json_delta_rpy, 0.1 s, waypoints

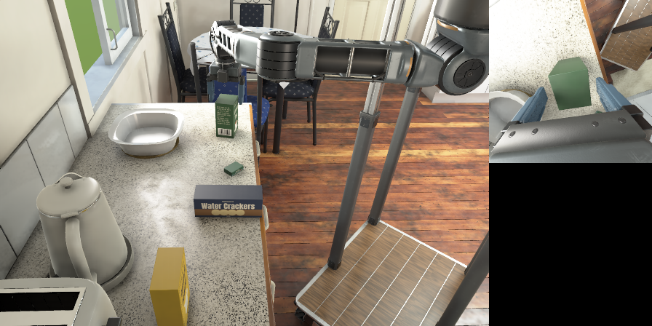R 434 -626 136, 0 0 -100, -52 86 0, 94. Camera 1232 198 694, -60 -55 -59, -68 73 1

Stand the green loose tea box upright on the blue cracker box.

{"arm": {"position": {"x": 0.4, "y": 0.1, "z": -7.7}, "rotation": {"roll": -0.1, "pitch": -0.1, "yaw": 0.6}}}
